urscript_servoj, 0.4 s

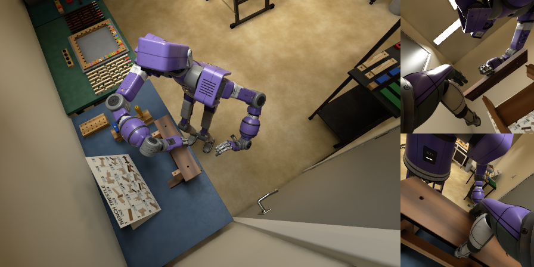R joints 111 2 -84 77 123 -86 -75, 375 133 1055, 0 0 -100, -86 50 -1, 84, tips 15 -1 124, 20 97 125, 4 98 125, -12 98 122. L joints -21 35 9 88 10 85 28, 266 323 932, 87 -48 1, 3 4 -100, 87, tips 15 4 124, 21 -98 125, 4 -98 125, -12 -98 122. Torso joints 461. Base. Camera 578 470 2111, -29 -23 -93, -49 87 -6
servoj([1.9393, 0.0392, -1.4662, 1.3476, 2.1428, -1.4929, -1.3019]) # right
rq_move(32) # right
set_thumb([0.015, -0.001, 0.124]) # right
set_index([0.020, 0.097, 0.125]) # right
set_middle([0.004, 0.098, 0.125]) # right
set_ring([-0.012, 0.098, 0.122]) # right
servoj([-0.3647, 0.6182, 0.1561, 1.5424, 0.1767, 1.4909, 0.4822]) # left
rq_move(24) # left
set_thumb([0.015, 0.004, 0.124]) # left
set_index([0.021, -0.098, 0.125]) # left
set_middle([0.004, -0.098, 0.125]) # left
set_ring([-0.012, -0.098, 0.122]) # left
set_torso([0.461])
set_base([0.000, 0.000, 0.0000])

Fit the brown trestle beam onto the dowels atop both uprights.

servoj([1.9329, 0.0757, -1.4735, 1.3403, 2.1473, -1.5103, -1.3435]) # right
rq_move(70) # right
set_thumb([0.016, 0.037, 0.121]) # right
set_index([0.019, 0.075, 0.126]) # right
set_middle([0.004, 0.087, 0.125]) # right
set_ring([-0.012, 0.092, 0.122]) # right
servoj([-0.3631, 0.6170, 0.1533, 1.5383, 0.1748, 1.4918, 0.4816]) # left
rq_move(23) # left
set_thumb([0.015, 0.005, 0.124]) # left
set_middle([0.004, -0.099, 0.125]) # left
set_torso([0.462])
set_base([0.000, 0.000, -0.0001])
